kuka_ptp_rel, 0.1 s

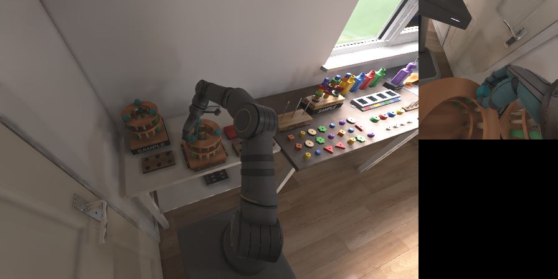R joints 27 50 36 70 6 84 -117, 501 37 169, 0 0 -100, -47 88 0, 22, tips 12 20 104, 20 54 106, 5 54 106. Torso joints 574. Base. Camera 12 132 742, 61 -22 -76, -34 -94 0

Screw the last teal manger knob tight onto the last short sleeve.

PTP_REL {A1 2.23, A2 -4.41, A3 -0.29, A4 6.79, A5 4.37, A6 -8.38, A7 5.64}
GRIP(6.1)
SET_thumb({thumb_x 0.1, thumb_y 1.5, thumb_z -0.5})
SET_middle({middle_x 0.0, middle_y -1.2, middle_z -0.5})
